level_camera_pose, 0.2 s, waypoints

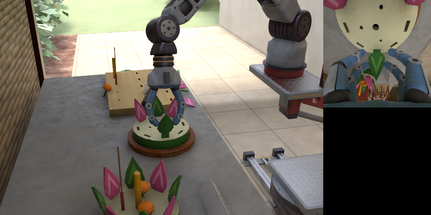R 1 459 895, 1 94 -34, 98 5 17, 50, tips 18 -33 147, 18 33 147, -18 24 148, -18 -28 149. Base. Camera 1379, -1 43 90, 100 2 0
R500615474501594466598505517050t500500500i500500500m500500500r500500500 B500500500

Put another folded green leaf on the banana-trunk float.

R500616474501594466598505517050t500501500m501496499r499504499
